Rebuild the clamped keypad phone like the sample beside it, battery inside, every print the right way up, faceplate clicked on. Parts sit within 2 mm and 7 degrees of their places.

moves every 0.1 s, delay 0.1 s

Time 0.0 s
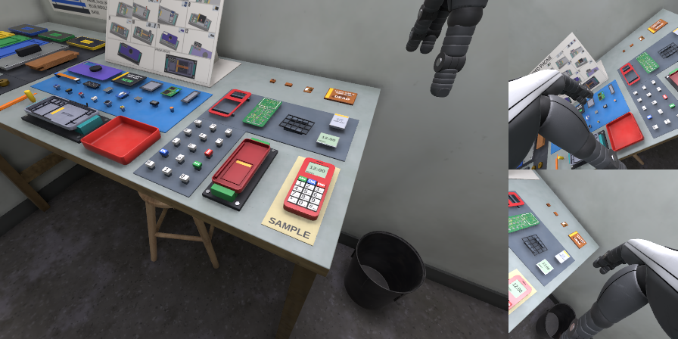C546 R547528318500600500528500596096t515488623i521606624m504606625e598505257 L437505322500600500472500404096t515512623i521394624m504394625e384509280

hold
B501502496
B503507487
B506514475
B509521462
B512527451
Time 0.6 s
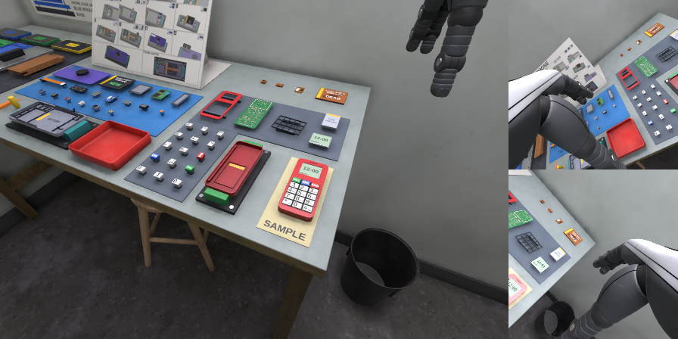C545 R550526318500600500530500595096t515488623i521606624m504606625e600503255 L441503325500600500470500405096t515512623i521394624m504394625e386507284

B514532442
B516536434
B518538429
B519540426
B519540426
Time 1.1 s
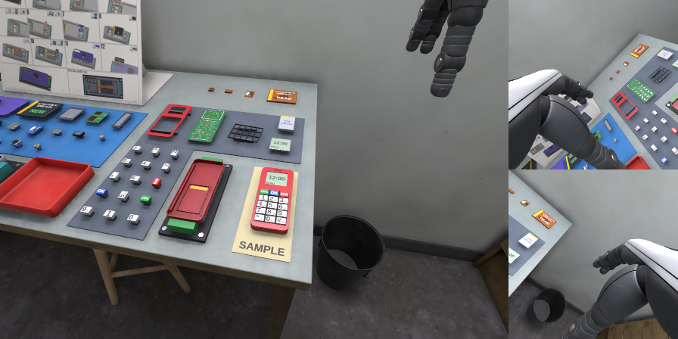C545 R549525316500600500530500595096t515488623i521606624m504606625e599502256 L440502323500600500470500405096t515512623i521394624m504394625e385506277

B519539428
B518537431
B516534437
B514530445
B511524455
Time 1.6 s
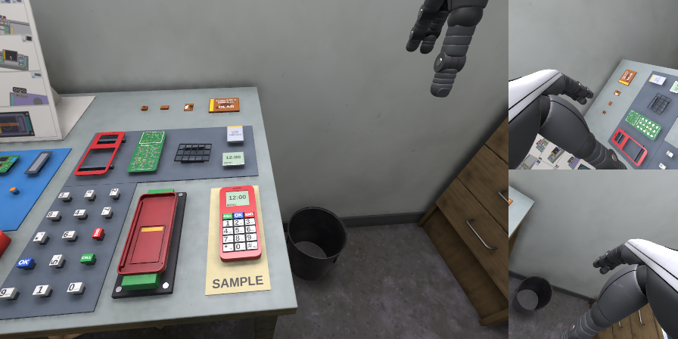C545 R550526318500600500529500596096t515488623i521606624m504606625e601503258 L441503324500600500471500404096t515512623i521394624m504394625e387506279

B508518466
B505511479
B502505491
hold
hold
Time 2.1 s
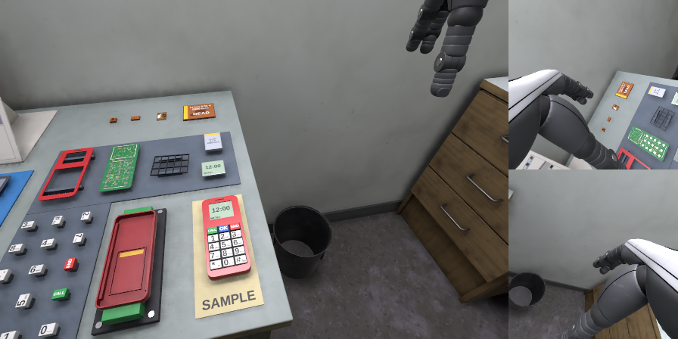C546 R548527317500600500527500596096t515488623i521606624m504606625e600504257 L438504320500600500473500404096t515512623i521394624m504394625e385507278

hold
hold
hold
R500497499 L500498499
R500493499e499500502 L500493499e502497503
R500488499e498498502 L500488498e503494505
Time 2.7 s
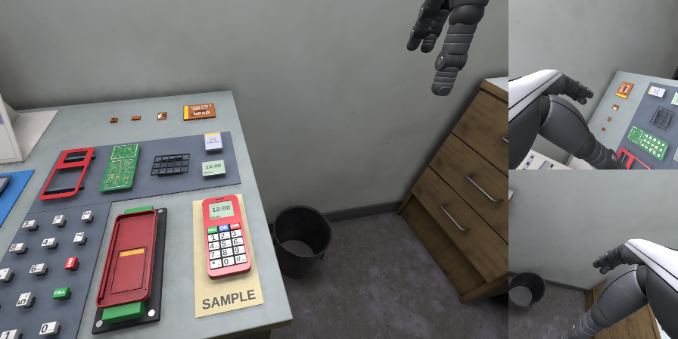C545 R548526318500600500527500596096t515488623i521606624m504606625e600503257 L439503322500600500473500404096t515512623i521394624m504394625e385507280

R499485499501500500500e497493501 L500485498e502489503
R499481499e496489499 L499482499501500500500e502485501
R500477499e495485498 L499477499e503481500
R500475499e494483497 L500474499e505478500
R500473500e493482497 L500473500e506477500
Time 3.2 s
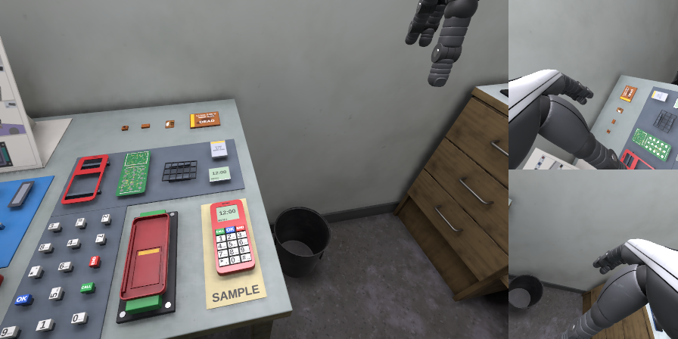C545 R551527323500600501527499596096t515488623i521606624m504606625e602511263 L442504325500600501473501404096t515512623i521394624m504394625e391512285

R500476500e493483497 L500476500e505479499
R500480500e495485497 L500480500e503482498
R500482500e496485497 L500482500e502483498
R500480500e495484496 L500480500e502482498
R500480500e495483496 L500481500e502482498
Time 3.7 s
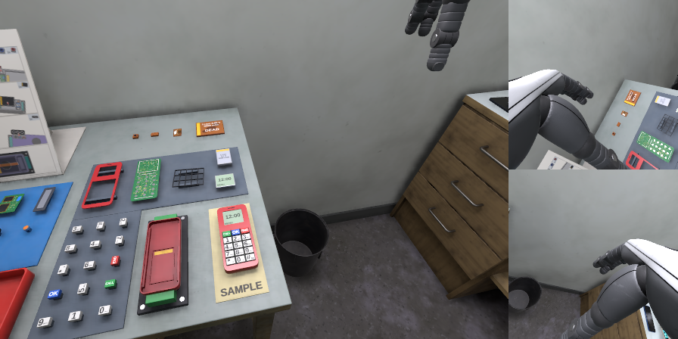C545 R549522328500600501527499596096t515488623i521606624m504606625e596508266 L440499331500600501473501404096t515512623i521394624m504394625e391508290

R500482500e496484496 L500482500e502482498
R500482500e496484496 L500481500e501482497
R500481500e496483496 L500480500e502481497
R500480500e495483497 L500481500e502482498
R500481500e495483497 L500481500e502481498
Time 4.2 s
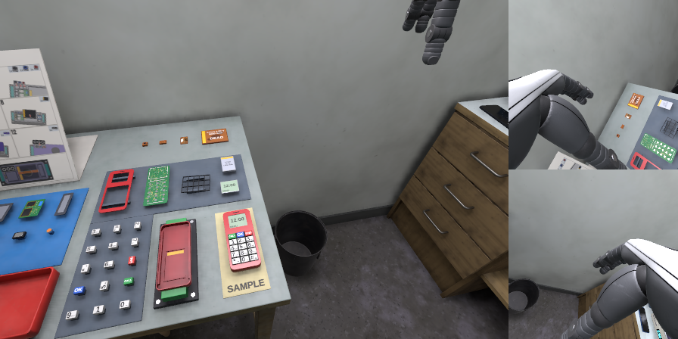C545 R554522332500600501528499596096t515488623i521606624m504606625e597509268 L445499337500600501472501404096t515512623i521394624m504394625e396507296

R500479500e495482497 L500479501e502480498
R500478500e495481496 L501477500e503478498
R500477501e494480496 L501477500e503478497
R500481501e495483497 L500481500e502481497
R500484500e496485497 L500484501e501484498
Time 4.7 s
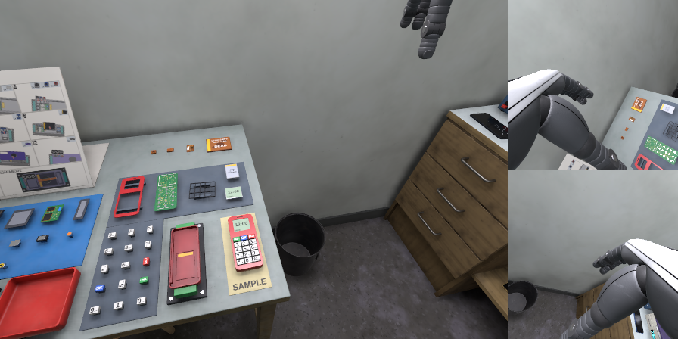C545 R552524337500600501527499596096t515488623i521606624m504606625e594514272 L443501340500600501473501404096t515512623i521394624m504394625e396511297

R500482500e496484497 L500482501e502483499
R501479500e495482497 L500479500e503480499
R500478500e495481497 L500479500e503480498
R500483501e496484498 L500483501e502483498
R500485501e496486498 L500484501e502485499
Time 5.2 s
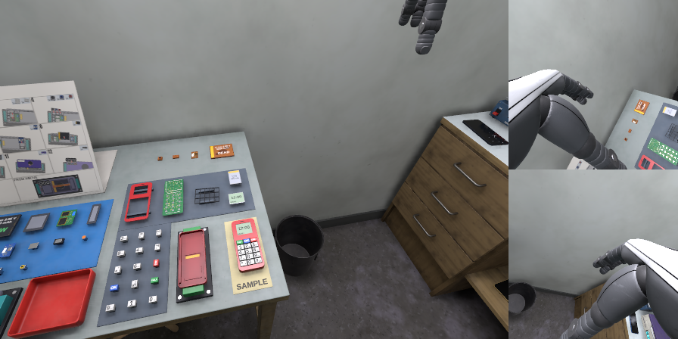C545 R553523343500600501527499596096t515488623i521606624m504606625e593513276 L444500345500600501473501404096t515512623i521394624m504394625e399510301

R500484501e496486499 L500483501e503484500
R500481500e495484499 L501481500e503482500
R500479500e495482498 L500479500e503480499
R500481500e495483498 L500481500e503481499
R500484501e496486499 L500484501499500500500e503484500
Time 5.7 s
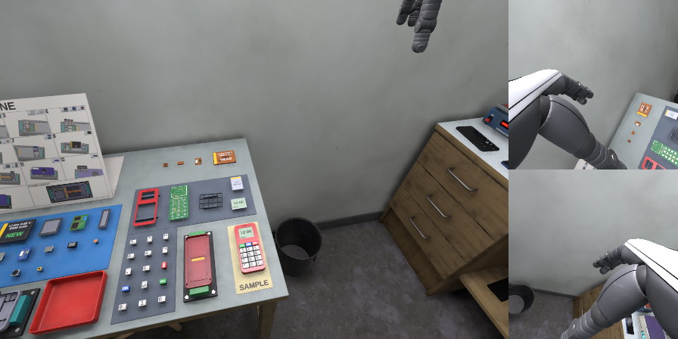C544 R554525348500600501526499596096t515488623i521606624m504606625e592517281 L445502351500600501474501404096t515512623i521394624m504394625e401512306

R500484501e495486500 L501484502e503483500
R501484501e496487500 L500484501e501483499
R501487500e497490500 L500487500e499486498
R500492500499500500500e497495501 L500491500e499490499
R500497501e496499502
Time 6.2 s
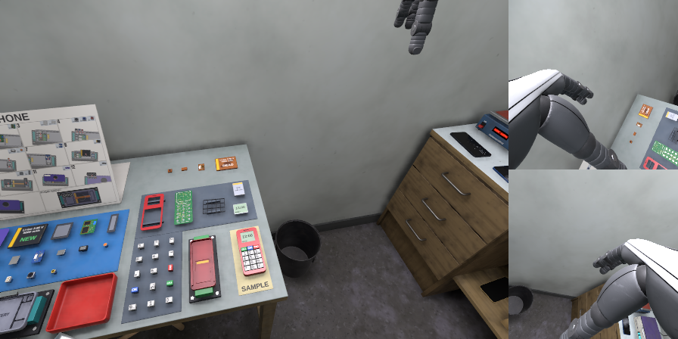C545 R554529346500600501527499596096t515488623i521606624m504606625e589522277 L445506349500600500473500404096t515512623i521394624m504394625e401516303

Re498502502 L500499501e500499500
hold
hold
hold
hold
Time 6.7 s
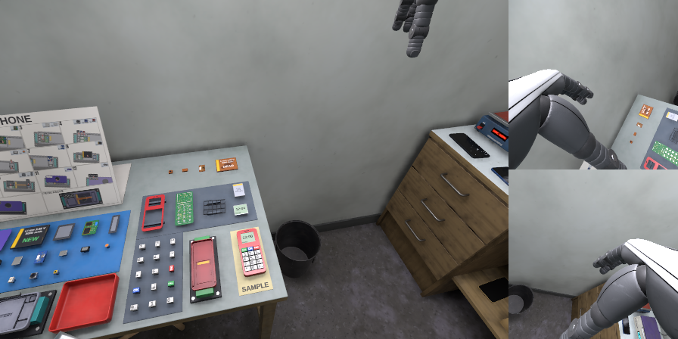C545 R554531347500600500527500596096t515488623i521606624m504606625e588524278 L445507350500600500473500404096t515512623i521394624m504394625e401517304

hold
Li499500500m500510500
Li497500500m500534493
Li495500500m501555471
Li495500500m502548457
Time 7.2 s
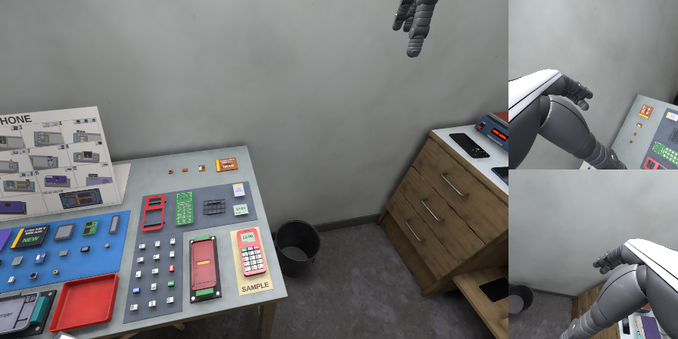C545 R554531347500600500527500596096t515488623i521606624m504606625e588524278 L445507350500600500473500404090t515512623i519394624m504419622e401517304

Lm502526462
hold
Lm500502493
Lm500500495
hold
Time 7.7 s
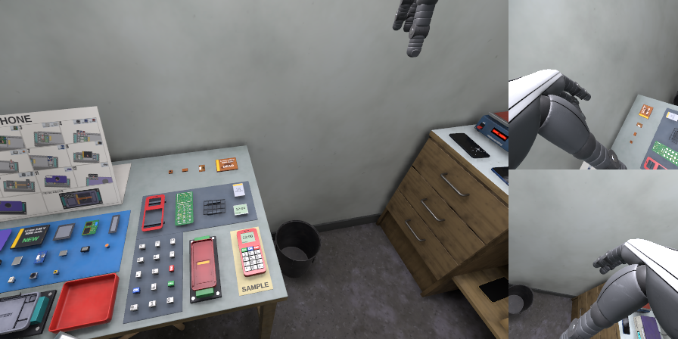C545 R554531347500600500527500596096t515488623i521606624m504606625e588524278 L445507350500600500473500404071t515512623i515395624m506457578e401517304

hold
R497506497500498500500 L502507502500499500500t500496501i500510502e497503499
R493514494501495501500 L505516504500497500500t500490501i500515501e492504496
R489524490501493501500 L508527506500496500500t500489501i500516497e488506494
R486530487501492502500 L511534507500496500500t500489500i500512491e488509495
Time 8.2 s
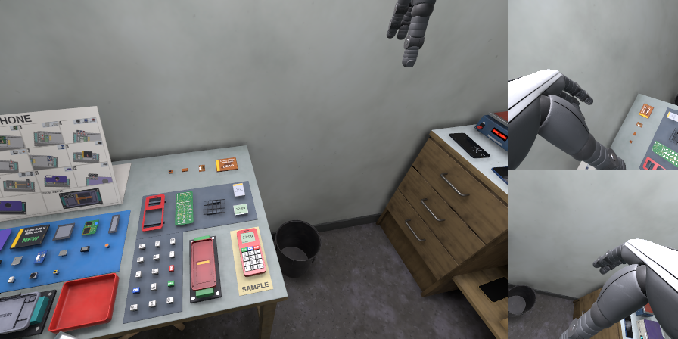C545 R552534345499600501522499597096t515488623i521606624m504606625e590526278 L446512351500600500476500403058t515505624i515407625m506456575e400517303

R484534485500491502500 L513542509499496500500t500489495i500505493
R484534485500491502500 L514547510499496500500t500488487i500503492
R483535486500492501500 L514549511500496500500t500488491i500503499
R484535486500492501500 L514548510500496500500t501483499i502516494m500500497
R484534486500491502500 L514548510500496500500t500501500i500502496m500500499
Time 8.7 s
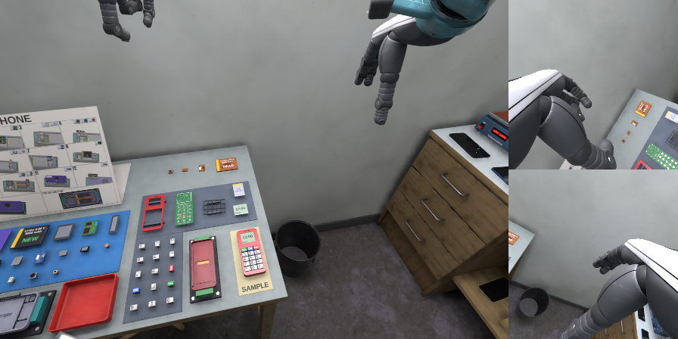C545 R543554336497600502506499600096t515488623i521606624m504606625e596543276 L454538356500600499484499401029t515484616i516422615m506456574e395528303

R484534486500491502500 L515548510500496500500t500500497i499500500
R484535486500492502500 L515549510500496500500t501489493i501508500m500500499
R484535486500492502500 L515549510500496499500t500502496i500497500m500500501
R484535486500492502500 L514548510500496499500t500496500i501506496m500500499
R484535485500491502500e504521492 L514548510500496500500t499510499i499491498m500500501
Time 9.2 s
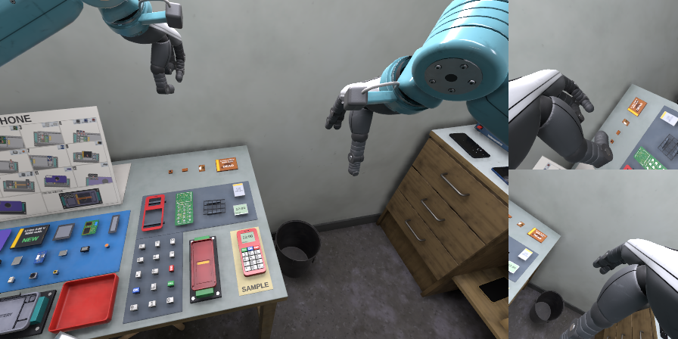C545 R535571330493600501492498600096t515488623i521606624m504606625e599554274 L461561361500600499490499400024t516480611i516426613m506456573e396536305

R484535485500491502500e503519492 L515549510500496500500m500500501
R484534486500492502500 L515548510500496500500
R484535487500492501500 L514548510500496500500
R484535486500491501500 L514549510501496500500
R485535486500491502500 L514549510501496500500
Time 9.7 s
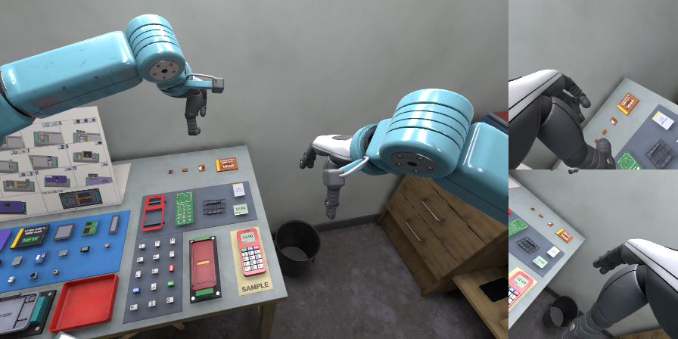C545 R525591321491600500475497597096t515488623i521606624m504606625e600567268 L469589367500600499499499400034t515487610i515419611m506456574e403549310

R485535486500492502500 L514549510500496500500e516519506
R485535486500492502500 L514548510500496500500e518518506
R485535487500491502500 L514548510500496500500e520520505
R485535487500491502500 L514548510500496500500e521522503
R485536487500492502500 L513549509501496500500e522523502
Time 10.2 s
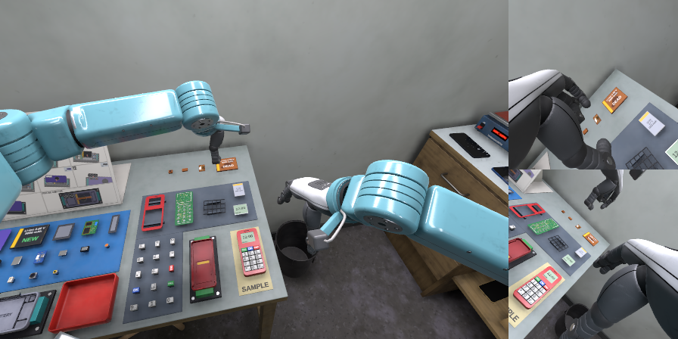C545 R518608315488599499461496592096t515488623i521606624m504606625e599576264 L476612372500600498505498400034t515487610i515419611m506456574e411557312

R485536487500492502500 L513549509501496500500e524523501
R485536487499491502500 L513549509500496500500e526523500
R486535487499491501500 L513549509500496499500e528523499
R487535488500492501500 L512548508501496499500e529522498
R488533490500492502500 L509541507501496500500
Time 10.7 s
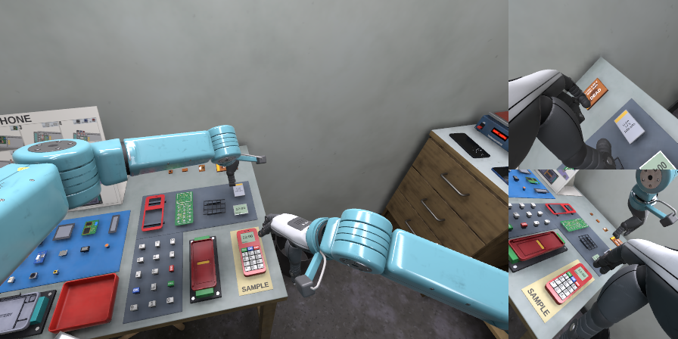C545 R510627308486599496448496585096t515488623i521606624m504606625e597585259 L483639376500600498513498401034t515487610i515419611m506456574e425570313

R490530491499492502500 L506532505500496500500
R494521495500493502500 L504521503500496500500
R497512498500494501500 L502512501
R499505499500496501500
R500501500 L500501500500499500500
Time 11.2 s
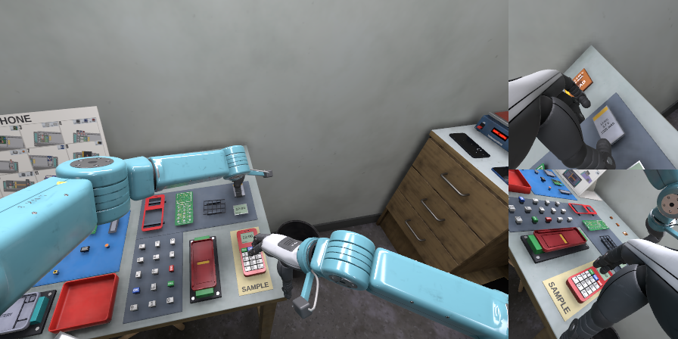C545 R507638305484598493437495578096t515488623i521606624m504606625e595590256 L485652378500600498518498402034t515487610i515419611m506456574e436577311

hold
hold
hold
L500503501
L500506502
L501508501
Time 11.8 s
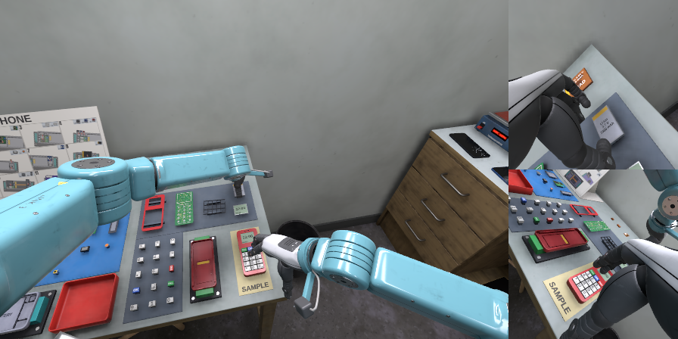C545 R507638305483598493437494577096t515488623i521606624m504606625e595590256 L485652378500600498519498402034t515487610i515419611m506456574e437577311

L501508501
L500509500
L500508500
L500507500
L500505500
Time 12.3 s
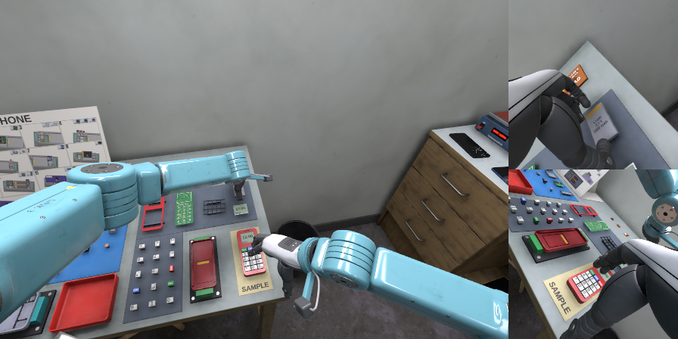C545 R507638305483598493437494577096t515488623i521606624m504606625e595590256 L485657379500600498519498402034t515487610i515419611m506456574e440579310

L500503500
hold
hold
L500500500t501497497i501503497
Lt501495496i501505497
hold
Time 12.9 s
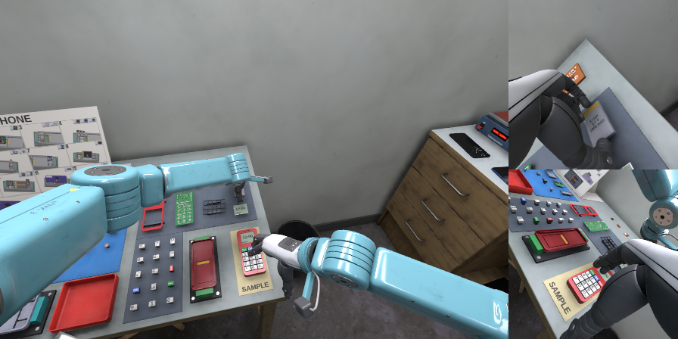C545 R507638305483598493437494577096t515488623i521606624m504606625e595590256 L485658379500600498519498402032t516486609i516421609m506456574e440580310

Lt500496498i500504499
Lt500499500i500501499
Lt499497500i500504499m500500498
Lt500495500i501506499m500500497
L500496500i501506499m500500497
